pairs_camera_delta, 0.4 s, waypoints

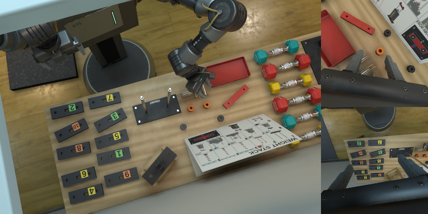R -313 -159 862, 0 18 98, 91 -42 8, 110. L 209 -77 1212, 51 43 75, -50 85 -16, 54. Base. Camera 1311, 0 -18 -98

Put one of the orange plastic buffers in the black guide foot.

R: position x=+1 y=-1 z=+0 rotation rx=+0.0 ry=-0.1 rz=+0.0 | L: position x=+14 y=+39 z=+42 rotation rx=-5.0 ry=+9.2 rz=+25.2 | base forward=+0 left=+0 turn_left=+0.0
